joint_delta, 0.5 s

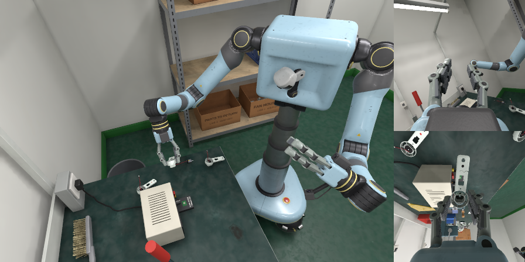R joints 28 33 97 54 -102 -37, 531 -351 205, 29 33 -90, -75 66 1, 39. L joints 31 5 93 117 -79 -91, 498 62 465, -3 -90 43, -87 -18 -45, 36. Torso joints 460. Camera 967 66 942, -60 -38 -70, -47 88 -8

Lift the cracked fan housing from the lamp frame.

R502487556552509356490 L493490476503489491500
